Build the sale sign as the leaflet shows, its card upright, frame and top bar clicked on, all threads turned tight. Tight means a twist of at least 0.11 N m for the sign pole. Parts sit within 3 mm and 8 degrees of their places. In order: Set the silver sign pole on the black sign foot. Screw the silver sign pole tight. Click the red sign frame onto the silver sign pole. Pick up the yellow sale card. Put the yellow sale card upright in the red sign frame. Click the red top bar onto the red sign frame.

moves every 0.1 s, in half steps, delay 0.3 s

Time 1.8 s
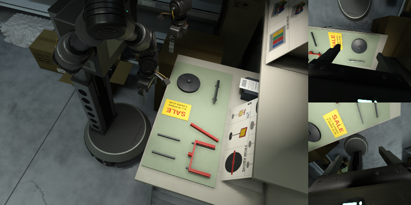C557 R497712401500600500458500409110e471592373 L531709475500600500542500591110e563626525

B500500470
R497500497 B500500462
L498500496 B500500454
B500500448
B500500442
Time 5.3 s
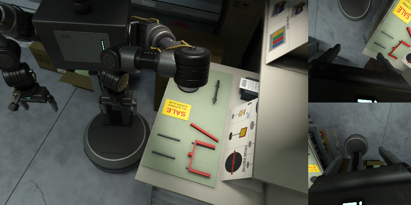C557 R388712376500600499400500506110e352592393 L469709371500600500600500494110e527626361

B562500501
B557500500
B550500500
B539500500
B527500501
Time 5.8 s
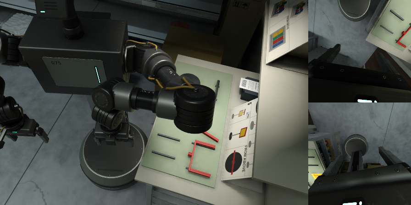C557 R386712342500600500400500506110e351592360 L467709337500600500600500494110e526626329

B514500501
B504500502
B500500506
B499500514
B500500522
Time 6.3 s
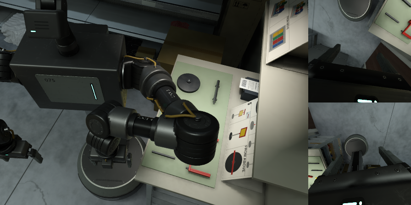C557 R385713325500600500400500505110e350592341 L466709321500600501600500495110e525626310

B500500529
R503500497 B500500535
L503500501 B500500542
B500500548
R501498502 B500500555
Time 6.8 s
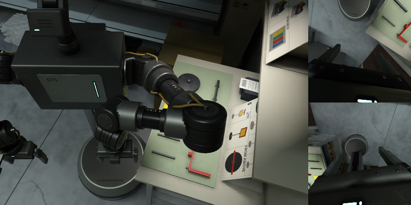C557 R392712323500600500400500498110e354592336 L473709324500600500600500502110e531626316

R502500499 B500500560
L502500499 B500500564
B500500569
B500500574
L502500504 B500500577
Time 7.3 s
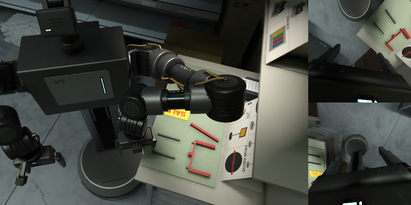C557 R410712317500600500402500479110e369592323 L489709334500600500598500521110e547626336

B500500579
B500500583
B500500584
B500500585
B500500586
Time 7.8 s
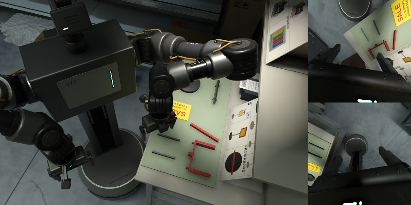C557 R437712315500600500412500452110e396592310 L508709354500600500588500548110e563626371

B500500586
B500500586
B500500585
B500500582
B500500580
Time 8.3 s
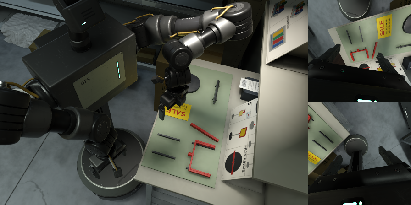C557 R467712322500600500431500427110e429592304 L523709381500600500569500573110e569626414

B500500576
B500500573
B500500569
B500500565
B500500559
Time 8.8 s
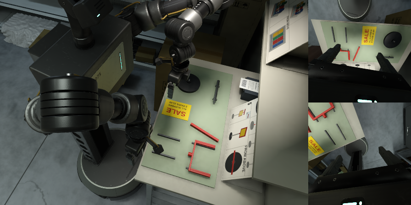C557 R492712337500600500456500410110e461592308 L528709409500600500544500590110e562626455

B500500554
B500500549
B500500542
L499500498 B500500536
R499500498 B500500529
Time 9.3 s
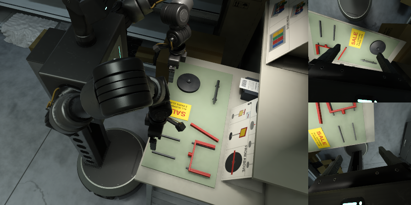C557 R507712352500600500477500403110e485592318 L526709431500600500523500597110e549626485

B500500522
L501498497 B500500514
R498500496 B500500507
hold
L499500498
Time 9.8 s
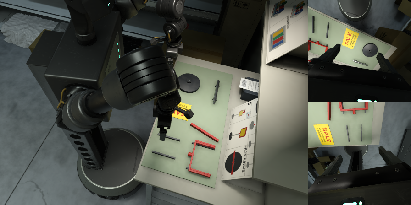C557 R513712361500600500488500401110e496592326 L523709442500600500512500599110e538626499

hold
hold
hold
L522516502500488500460e499498503
L548534502500476500460e497496503
L577552503500464500460e503508501
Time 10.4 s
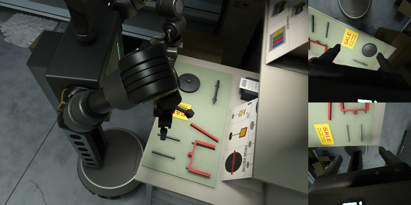C557 R514712361500600500489500401110e497592326 L523709442500600500511500599110e537626500

L593562506500456500460e507514497
L604570505500450500460e517534495
L606574507499448498460e524552495
L606576507499448498500e528564489
L606574507499448498500
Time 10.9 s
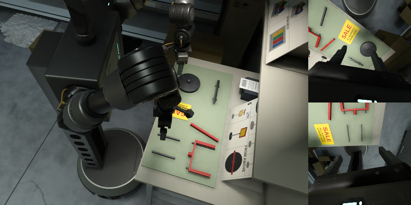C557 R513712361500600500489500401110e497592326 L536718442499600500489500599070e538627500

L605572505499448498500
L605574505499448498500
L605574505501448497500
L607574504501448497500
L607574504499448498500
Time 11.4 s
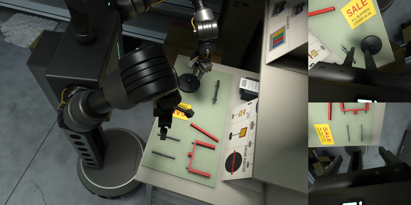C557 R514712361500600500489500401110e497592326 L562736444499600500447500585030e544641497

L601576504500448500500
L585586502499452498500
L565592500499456498500
L537586500499466498500
L515568500499476498500
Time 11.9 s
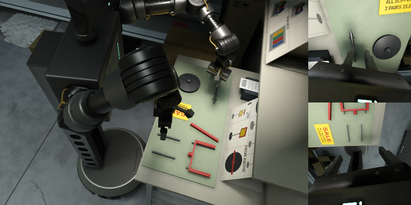C557 R514712361500600500489500401110e497592326 L588755446499600500416499554030e550659485

L502540499
hold
hold
L499500498
hold
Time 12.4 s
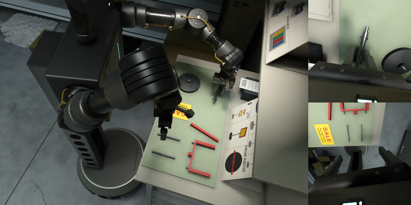C557 R514712361500600500489500401110e497592326 L597773447499600500405500531030e550675475

L497508499500498500496
L488520498
L487532499500498500500
L489538500
L496534500
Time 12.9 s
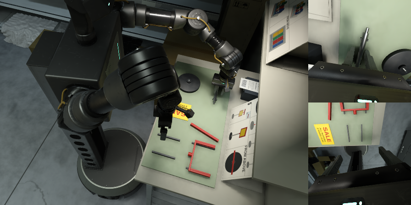C557 R514712361500600500489500401110e497592326 L597774446500600500405500530030e550675475

L499524498
L502514499
hold
hold
hold
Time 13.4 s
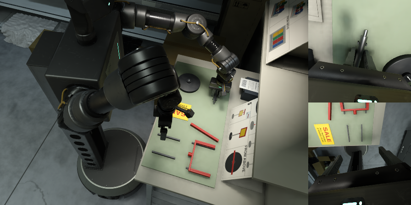C557 R514712361500600500489500401110e497592326 L595782446500600500404500530026e549681474

L498502501500500500474
hold
hold
hold
hold
hold
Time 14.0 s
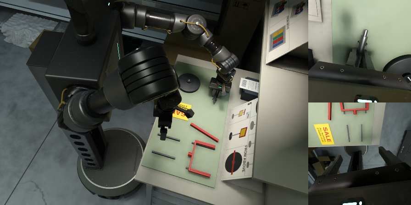C557 R513712361500600500489500401110e497592326 L595782446500600500404500530017e549681474

L500474500496500502500
L497442499487500505500
L486410503472502511500
L468398511458502519500
L448398521443504525500
L436404528431504528500
L431410532426504530500
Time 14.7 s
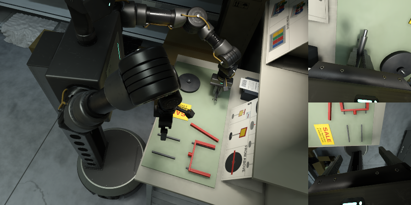C557 R514712361500600500489500401110e497592326 L594773446496600491405499530017e550674482

L432412534426504530500
L430420535425504528500
L429434537424504526500
L429454542424504526500
L428472546425502528500
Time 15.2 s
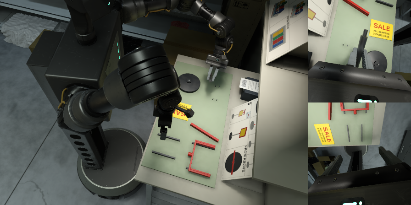C557 R514712362500600500489500401110e497592326 L580749452475577441406496534017e541671516

L434484546431502526500e450566546
L444492542440500522500e452564537
L460506529458502515500e466552518
L476520516473500509500
L490518506
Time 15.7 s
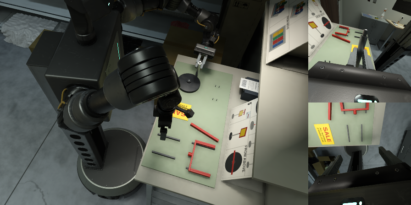C557 R514712361500600500489500401110e497592326 L563739463463522410408498538017e527684534

hold
L500502500500500500500
L499500498
hold
L499500498
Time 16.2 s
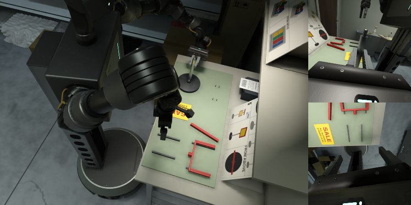C557 R514712361500600500489500401110e497592326 L557741467461500408408500539017e523693536

L500504500498500501500
L500508500
L500510500
L499510498
L499512498
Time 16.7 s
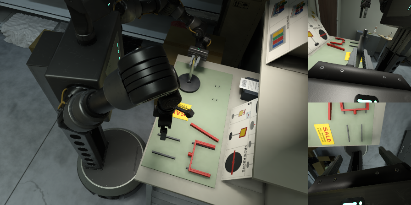C557 R514712361500600500489500401110e497592326 L557741467461500408408500539017e523693536

L499512498
L500494500
hold
hold
hold
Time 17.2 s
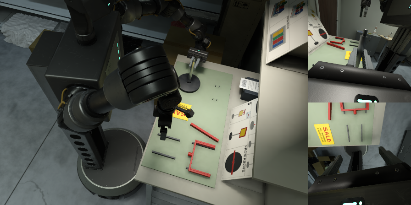C557 R514712361500600500489500401110e497592326 L557744467461499408408500539017e523695534

hold
hold
L500496500
L498492501
L498492501
hold
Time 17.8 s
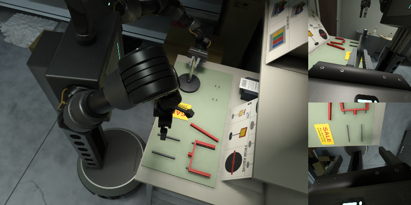C557 R514712361500600500489500401110e497592326 L557743467461499408408500539017e523694535

L499498498
hold
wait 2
L499498498
L499502498
L499506498
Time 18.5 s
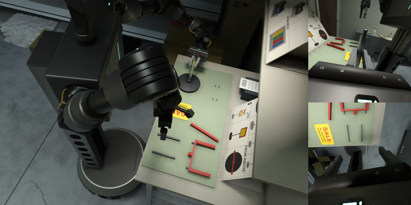C557 R514712361500600500489500401110e497592326 L557742467461499408408500539017e523694536

L497510499
L499512498
L500512500
L500494500
hold
hold
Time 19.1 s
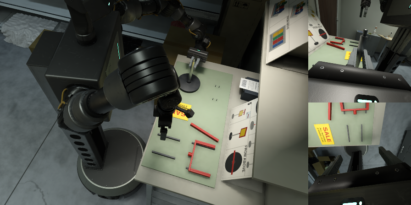C557 R514712361500600500489500401110e497592326 L557744466461499408408500539017e523694535

L497500499
hold
hold
L500494500
L500490500
L500490500
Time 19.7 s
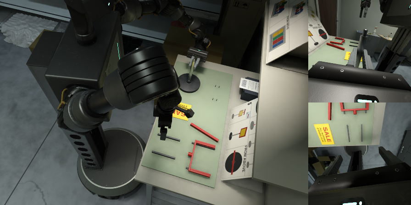C557 R514712361500600500489500401110e497592326 L557743466461499408408500539017e523694535

hold
hold
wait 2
L501500502
L502502504
L501506502
